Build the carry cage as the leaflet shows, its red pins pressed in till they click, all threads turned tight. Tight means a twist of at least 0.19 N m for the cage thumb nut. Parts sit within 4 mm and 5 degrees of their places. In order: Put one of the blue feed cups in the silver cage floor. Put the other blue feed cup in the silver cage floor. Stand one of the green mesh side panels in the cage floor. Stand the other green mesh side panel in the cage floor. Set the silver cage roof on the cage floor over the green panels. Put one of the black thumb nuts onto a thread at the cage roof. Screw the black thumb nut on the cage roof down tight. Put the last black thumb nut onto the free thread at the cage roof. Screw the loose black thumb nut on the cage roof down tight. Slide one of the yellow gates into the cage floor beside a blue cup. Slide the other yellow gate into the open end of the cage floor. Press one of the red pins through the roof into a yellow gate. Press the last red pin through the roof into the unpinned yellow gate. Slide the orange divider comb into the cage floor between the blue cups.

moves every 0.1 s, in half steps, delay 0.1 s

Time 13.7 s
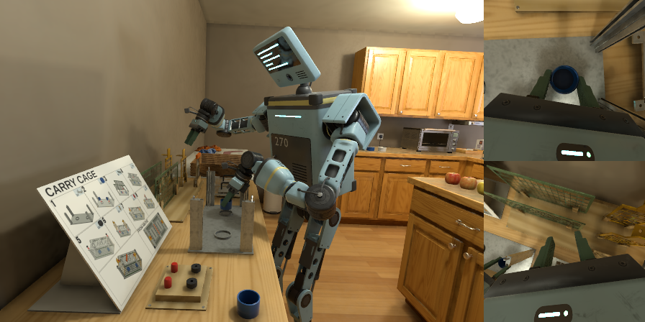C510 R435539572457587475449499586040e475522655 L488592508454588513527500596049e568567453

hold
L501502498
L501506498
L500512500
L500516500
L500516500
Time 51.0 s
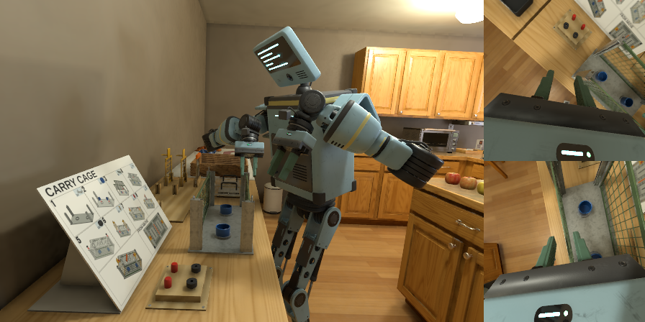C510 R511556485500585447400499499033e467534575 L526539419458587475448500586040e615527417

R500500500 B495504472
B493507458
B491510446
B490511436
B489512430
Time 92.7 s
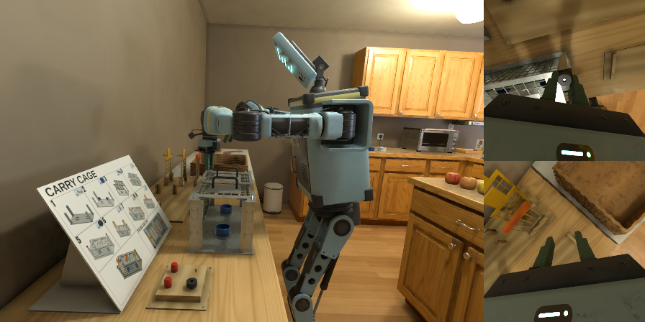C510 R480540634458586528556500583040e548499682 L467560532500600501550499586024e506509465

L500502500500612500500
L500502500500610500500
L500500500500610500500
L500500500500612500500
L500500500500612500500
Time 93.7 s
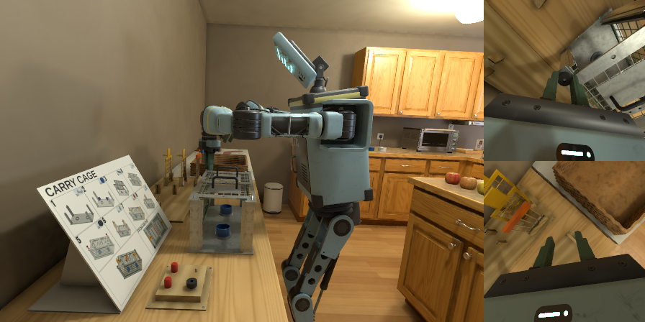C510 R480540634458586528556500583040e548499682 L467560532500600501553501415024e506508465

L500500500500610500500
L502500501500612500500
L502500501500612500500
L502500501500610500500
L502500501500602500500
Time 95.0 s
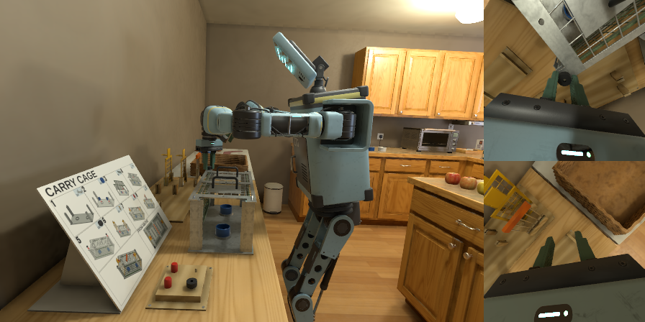C510 R480540634458586528556500583040e548499682 L467560532500600501424501435024e506507466

hold
hold
hold
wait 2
L500500500500492500500
L500500500500454500500
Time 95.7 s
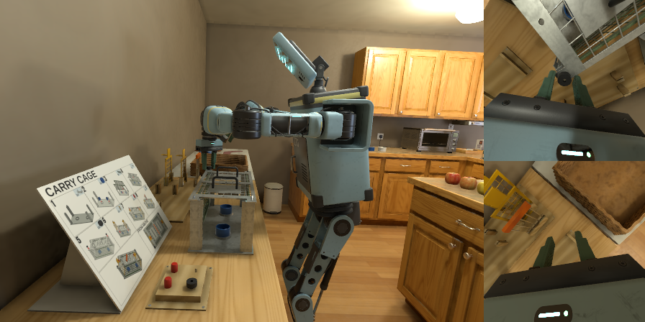C510 R480540634458586528556500583040e548499682 L467560532500600501424501435035e506507466

L500500500500414500500
L501500498500394500500
L501500498500390500500
L498500499500388500500e501496498
L498500499500390500500
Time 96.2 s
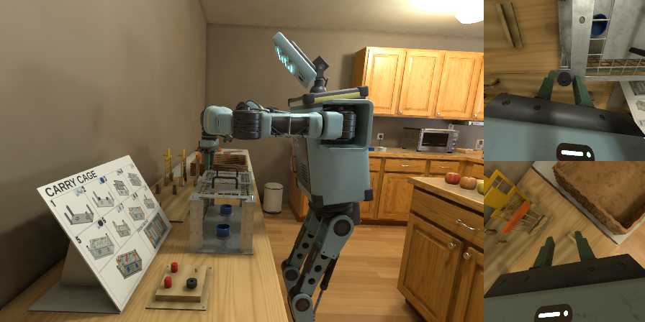C510 R480540634458586528556500583040e548499682 L467560532500600501487501401035e506508466

L500500500500390500500
L503500499500390500500
L501500498500388500500
L501500498502388501500
L500500500502390501500
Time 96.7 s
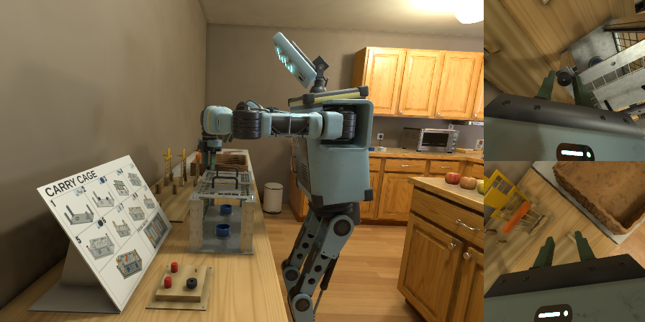C510 R480540634458586528556500583040e548499682 L467560532500600501578500438035e506507465

L500500500500390500500
L500500500500390500500
L502500501500388500500e500496500
L502500501501390498500
L500500500500390500500
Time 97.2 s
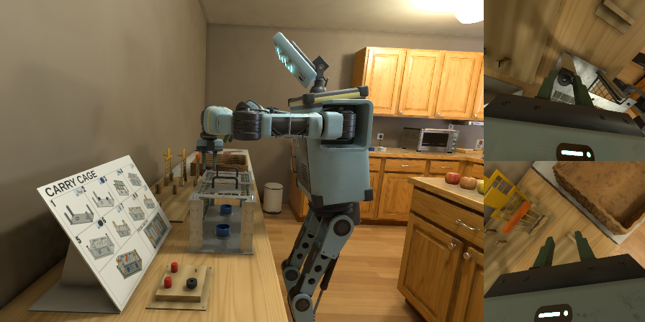C510 R480540634458586528556500583040e548499682 L467560532500600501597500525035e506508465

L500502500500390500500
L502500501500390500500
L500500500500388500500
L500500500500388500500
L500500500500388500500
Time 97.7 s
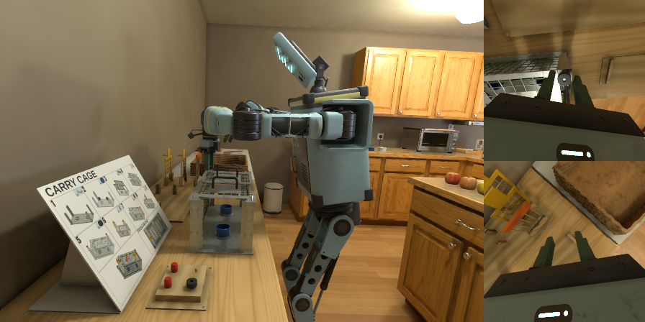C510 R480540634458586528556500583040e548499682 L467560532500600501520499598035e506508465

L501500503500390500500
L499500502500390500500
L499500502500390500500
L500500500500390500500e500496500
L500500500500390500500
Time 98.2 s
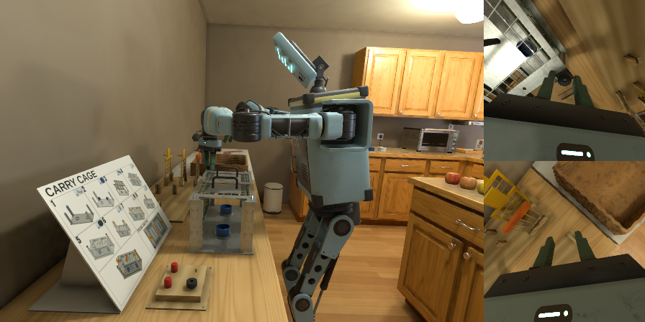C510 R480540634458586528556500583040e548499682 L467560532500600501426499567035e506509466

L497500501500390500500
L499500502501396498500
L500500500501434498500
L500500500500476500500
hold
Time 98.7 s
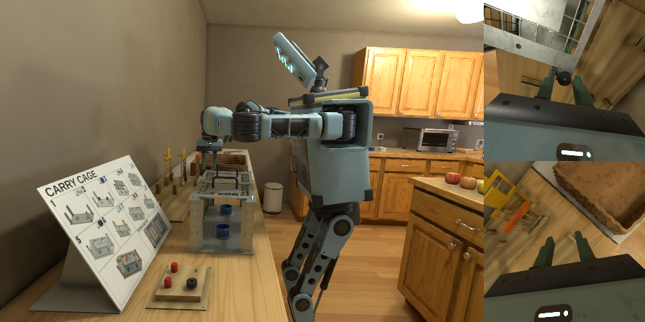C510 R480540634458586528556500583040e548499682 L467560532501600501401501485035e506509466

L500500500500500500465
hold
hold
hold
hold
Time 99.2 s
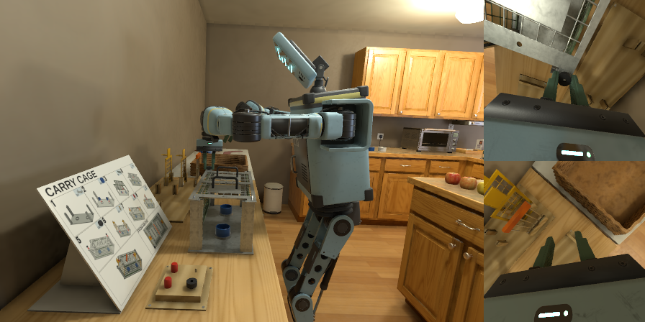C510 R480540634458586528556500583040e548499682 L467560532500600501401501483022e506509466

hold
L500500500500546500500
L502500501500592500500
L502500501500610500500
L501500498500612500500
L501500498500610500500
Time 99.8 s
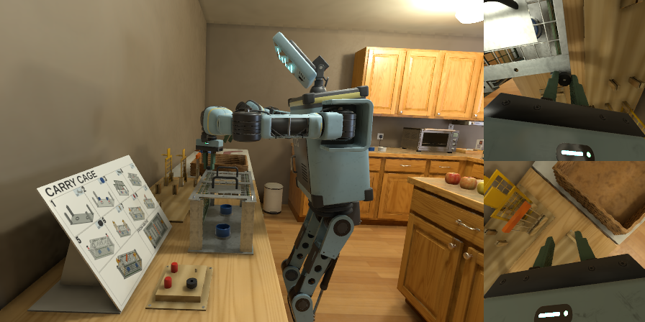C510 R480540634458586528556500583040e548499682 L467561532500600501411500545022e506509466

L501500498500610500500
L500500500500610500500
L500500500500612500500
L500498500500610500500
L500498500500610500500
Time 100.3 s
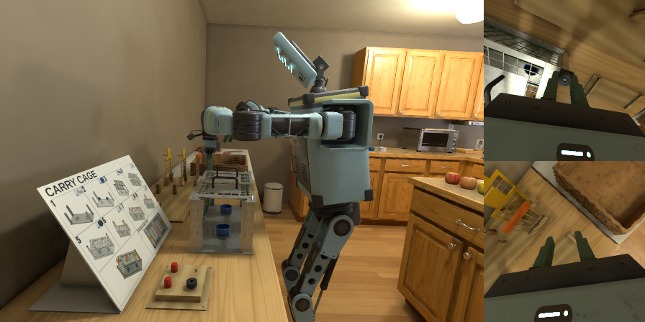C510 R480540634458586528556500583040e548499682 L467561532500600501492499600022e506508466

L500498500500610500500
L500498500500612500500
L500498500500612500500
L500498500500610500500
L500498500500612500500
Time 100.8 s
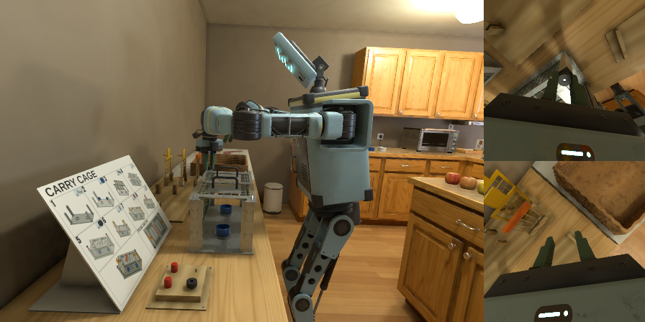C510 R480540634458586528556500583040e548499682 L467561531500600501581499559022e506508465

L500498500500612500500
L500498500500610500500
L500498500500610500500
L500498500500612500500
L500498500500612500500
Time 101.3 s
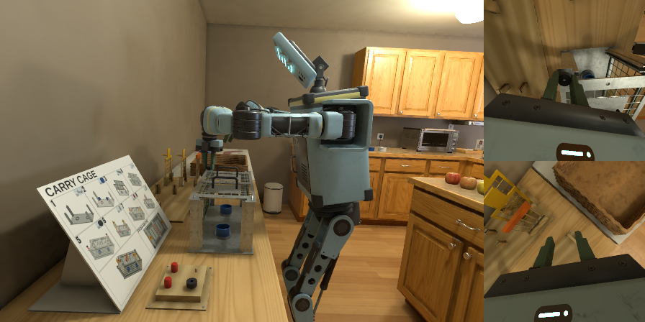C510 R480540634458586528556500583040e548499682 L467561531500600501592500461022e506508465

L500498500500610500500
L500498500500612500500
L500498500500610500500
L500498500500610500500
L502498501500610500500
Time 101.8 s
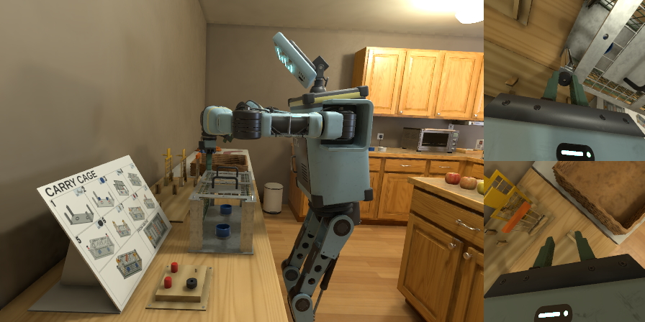C510 R480540634458586528556500583040e548499682 L466561532500600501515501401022e506507465

L502498501500612500500
L502498501500612500500
L502498501500604500500
L500498500500566500500
hold
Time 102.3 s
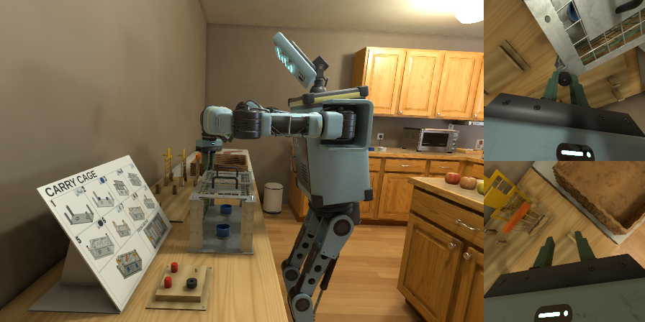C510 R480540634458586528556500583040e548499682 L467561532500600501427501432022e506507466

hold
L500498500500500500500
L500498500500500500513
hold
hold
hold
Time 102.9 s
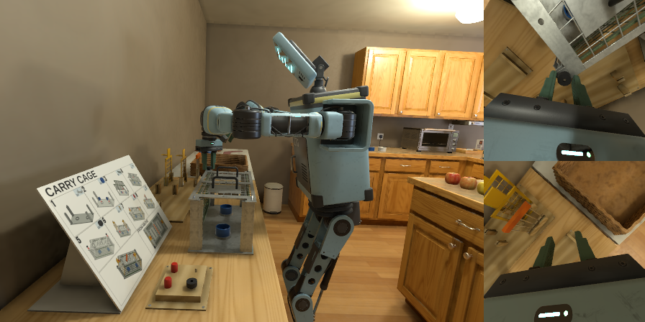C510 R480540634458586528556500583040e548499682 L467560532500600501424501435035e506507466

L500500500500492500500
L500500500500456500500
L501500498500418500500
L501500498500400500500
L500500500500396500500
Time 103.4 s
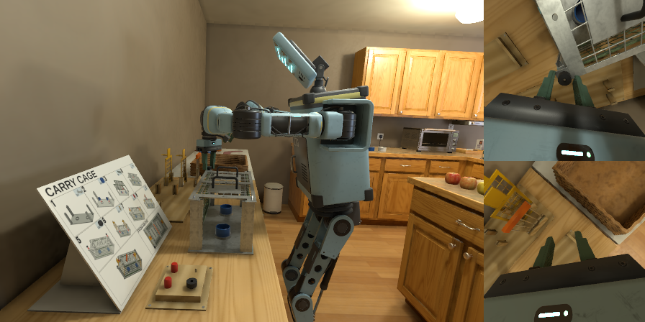C510 R480540634458586528556500583040e548499682 L467560532500600501448501415035e506507466

L500500500500396500500
L500500500500394500500
L499500497500394500500e501494498
L499500497500396500500
L500500500500396500500
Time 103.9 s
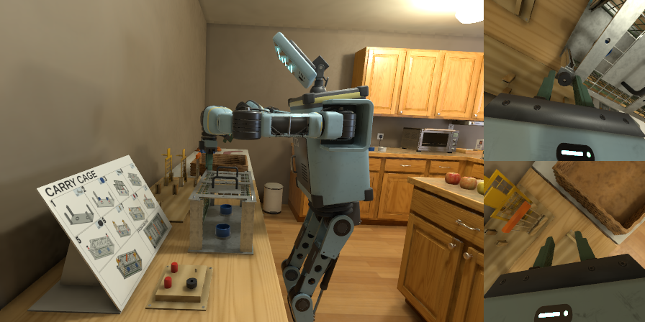C510 R480540634458586528556500583040e548499682 L467560532500600501531501405035e506507465

L502502501500394500500
L500500500500394500500
L501498498500396500500
L501500498500396500500
L502500501500394500500
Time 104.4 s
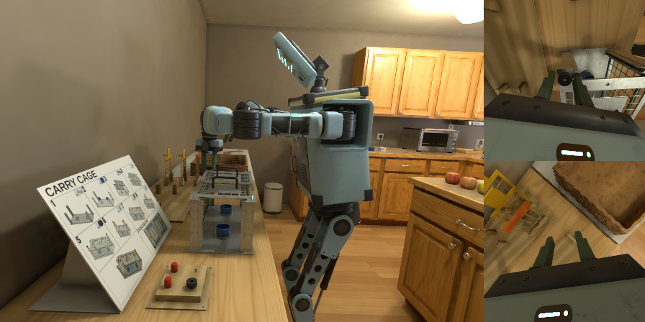C510 R480540634458586528556500583040e548499682 L467560531500600501598500482035e506507465

L502500501500394500500
L500500500500396500500
L500500500500396500500
L500500500500396500500
L502500501500396500500
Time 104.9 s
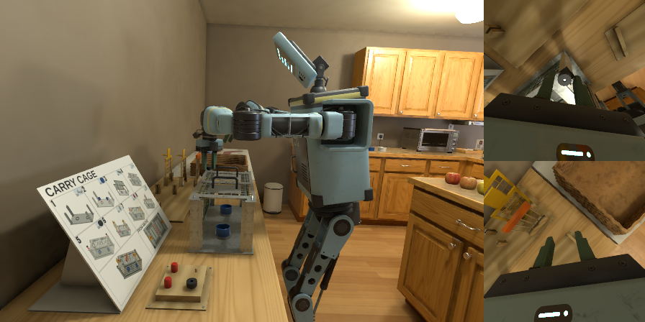C510 R480540634458586528556500583040e548499682 L467560531500600501570499571035e506508465

L502500501500396500500e498496499
L499500502500394500500
L499500502500394500500
L499498502500394500500
L500500500500396500500
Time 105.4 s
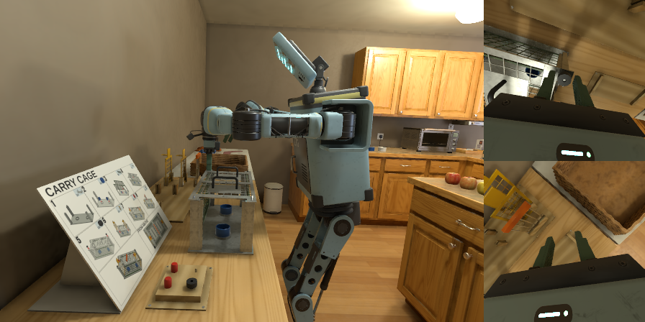C510 R480540634458586528556500583040e548499682 L467560532500600501481499598035e506508465

L500500500500394500500
L500500500500394500500
L500500500500396500500
L499500502500402500500
L499500502500438500500
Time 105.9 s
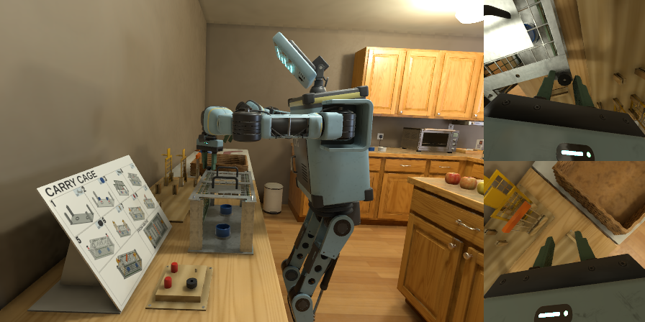C510 R480540634458586528556500583040e548499682 L467560532500600501408499539035e506509465

hold
L500500500500496500500
L500500500500500500465
hold
hold
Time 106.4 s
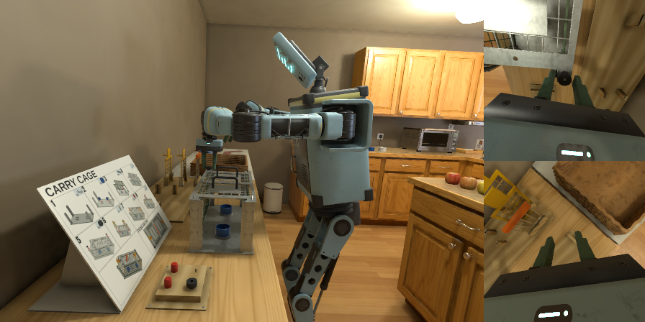C510 R480540634458586528556500583040e548499682 L467561532500600501401500512034e506509466

hold
hold
hold
L501500498500546500500
L501500498500590500500
L501500498500608500500
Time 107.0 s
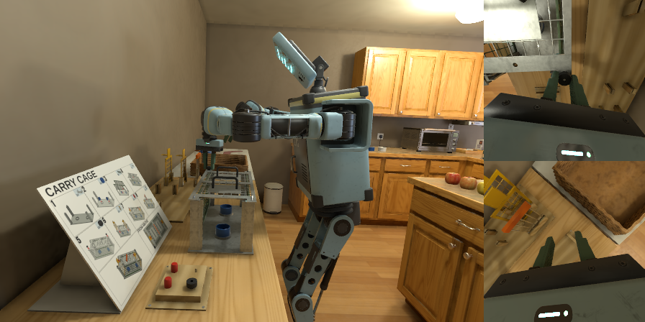C510 R480540634458586528556500583040e548499682 L467561532500600501406499535022e506509466

L501500498500610500500
L501500498500612500500
L501500498500610500500
L501500498500610500500
L498498499500610500500
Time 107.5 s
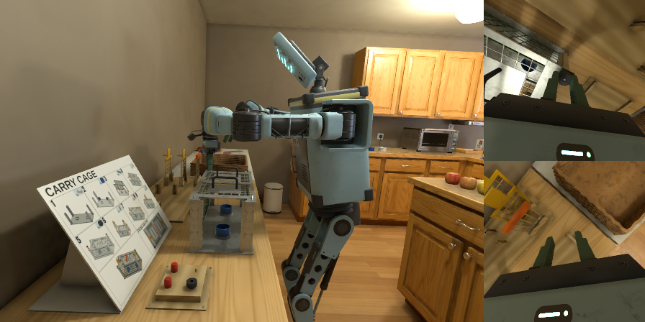C510 R480540634458586528556500583040e548499682 L467561532500600501480499598022e506509465

L498498499500610500500
L498498499499610502500
L498498499499612502500
L498498499500610500500
L498498499500610500500
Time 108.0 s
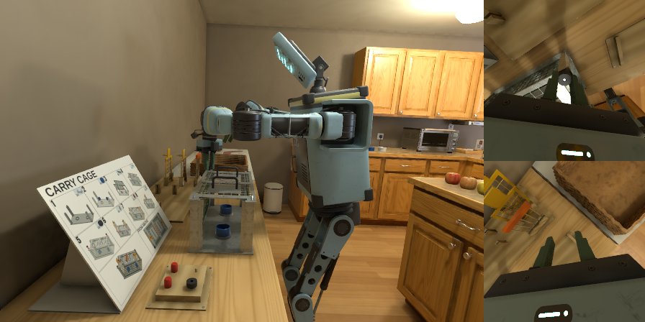C510 R480540634458586528556500583040e548499682 L467561531501600501573499568022e506508465

L500498500500612500500
L499498502502612501500
L499498502502612501500
L499498502500614500500
L500498500499616502500
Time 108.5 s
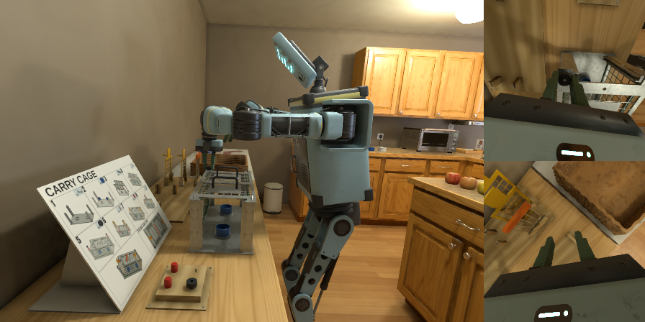C510 R480540634458586528556500583040e548499682 L467561531500600501597500475024e506508465

L500500500500614500500
L500500500500614500500
L500500500500612500500
L500500500500614500500
L500500500500614500500
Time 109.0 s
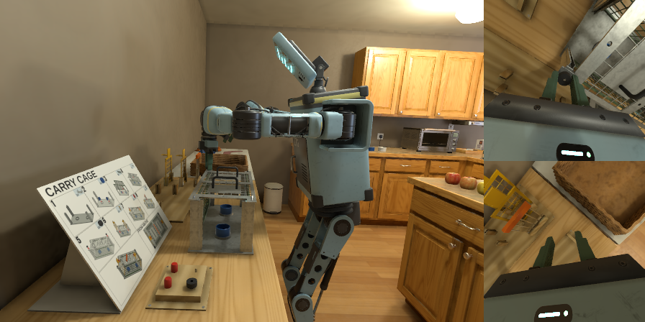C510 R480540634458586528556500583040e548499682 L467560532500600501529501404025e506508465

L502500501500606500500
L500500500500566500500
L500500500
hold
hold
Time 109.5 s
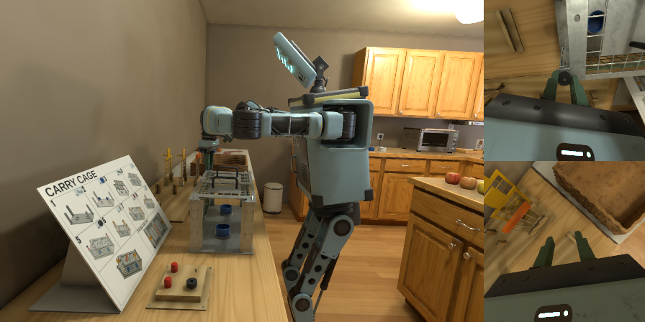C510 R480540634458586528556500583040e548499682 L467560532500600501470501405023e506507465

L500500500500502500517
hold
hold
hold
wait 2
L500500500500456500500
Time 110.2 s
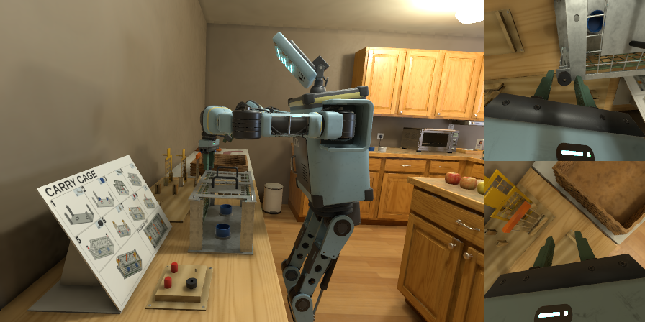C510 R480540634458586528556500583040e548499682 L467560532500600501469501405040e506507465

L500500500500412500500
L500500500500396500500
L500500500500394500500
L500500500500394500500e500494500
L500500500500394500500
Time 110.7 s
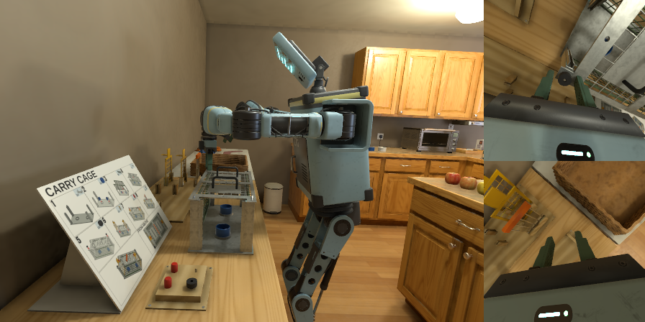C510 R480540634458586528556500583040e548499682 L467560532500600501538501407040e506508465

L500498500500394500500
L500500500500394500500
L500500500500394500500
L500500500500392500500
L500500500500392500500
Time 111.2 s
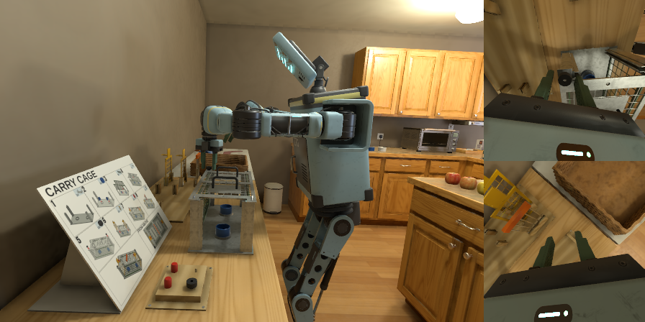C510 R480540634458586528556500583040e548499682 L467560532500600501598500480040e506507466

L500500500500394500500
L500500500500394500500
L500498500500400500500
L501488498500436500500
L499476493500474500500
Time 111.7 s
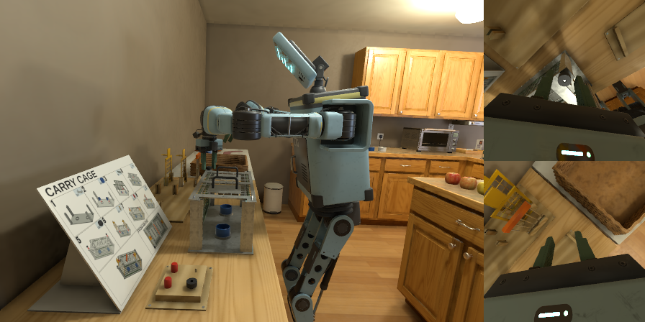C510 R480540634458586528556500583040e548499682 L467560532500600501572499570040e506508466

L500464475499488502500
L502462455499484502500
L504470429500476500500
L504482409503468499500
L505488400500464500500
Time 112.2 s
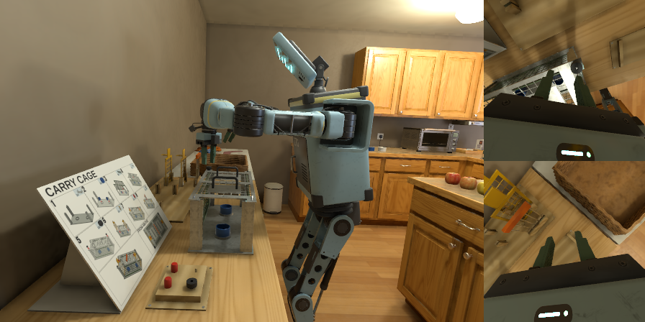C510 R480540634458586528556500583040e548499682 L467552523499600501555500584040e508504457

L506490398500462500500e536490422
L507492399500462500500
L507496399500462500500
L507500399499462497500
L505500395499462497500
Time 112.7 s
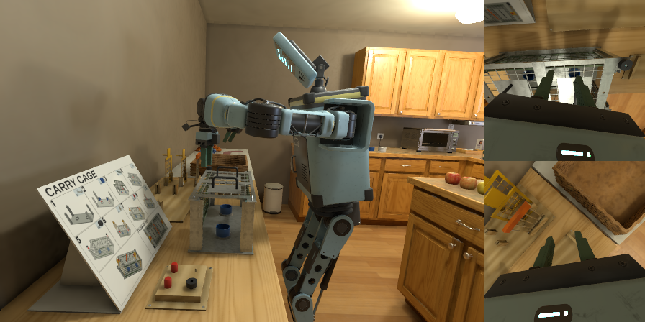C510 R480540634458586528556500583040e548499682 L469550495499600501523499597040e518503436

L507500396500464500500
L506500401500464500500
L505498403500462500500
L504500402500462500500
L506502401500464500500
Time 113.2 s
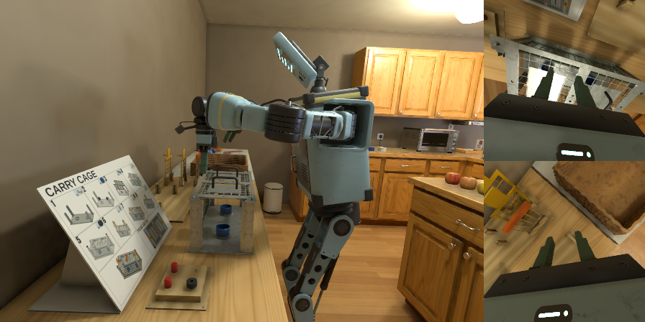C510 R480540634458586528556500583040e548499682 L470550468499600501487499599040e531504421

L506504401498464499500
L506506401498464499500e542496468
L505508403500464500500e540496472
L506508401500464500500e538500475
L506510401500464500500
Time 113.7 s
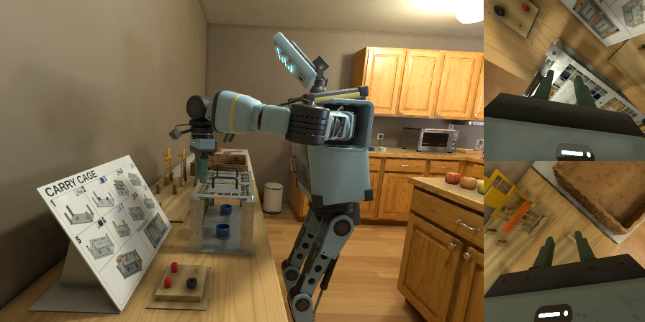C510 R480540634458586528556500583040e548499682 L472551441499600501455499589040e542504411

L506522405500466500500
L506534414500468500500
L505550421498470499500
L505564425498472499500
L504574427500472500500
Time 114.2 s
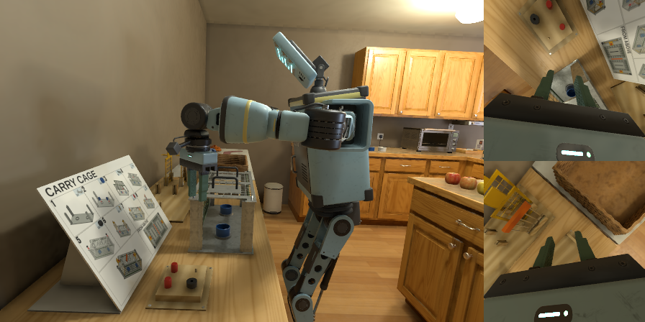C510 R480540634458586528556500583040e548499682 L474558417499600501429499571040e550506407

L504578427500472500500
L504580427500472500500
L505580428500474500500
L505576428500474500500
L504570434499476502500
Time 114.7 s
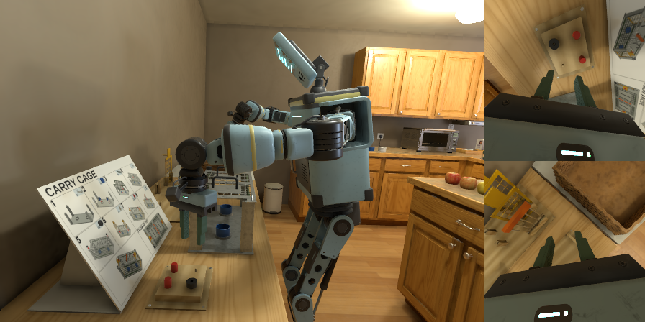C510 R480540634458586528556500583040e548499682 L475579397500600501414499550040e550513407

L503550454499482502500
L501530473500490500500
L500514487498496499500
hold
hold
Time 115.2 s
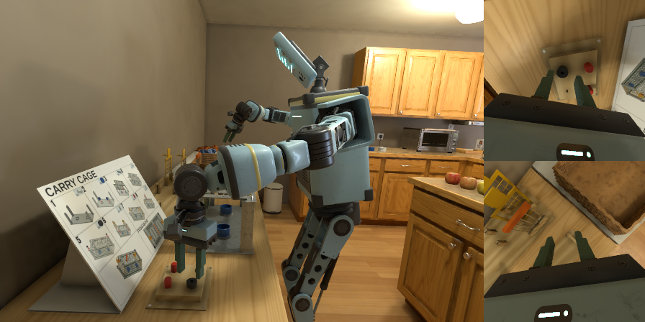C510 R480540634458586528556500583040e548499682 L476591385500600501407499538040e546518410

hold
L503504499
L504510500502498501500
L504520500
L504526500
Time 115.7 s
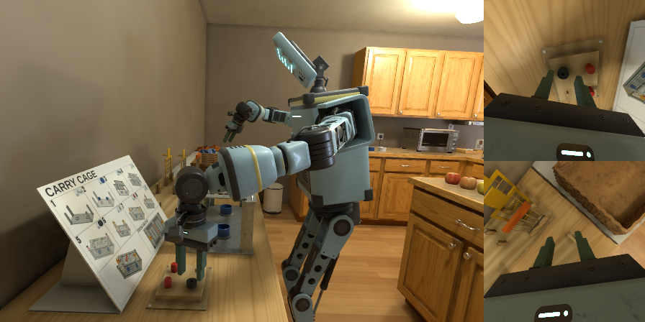C510 R480540634458586528556500583040e548499682 L476593385499600501407499537040e546518410

L504526502499500502500
L502522501
L502518501
L500512500
hold
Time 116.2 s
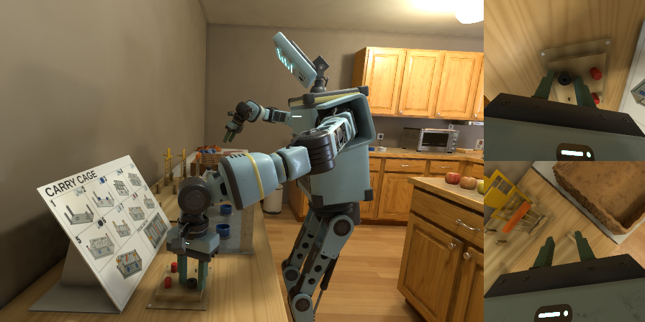C510 R480540634458586528556500583040e548499682 L477599386499600501407498537040e546521411

hold
L500500500500500500460
hold
hold
hold
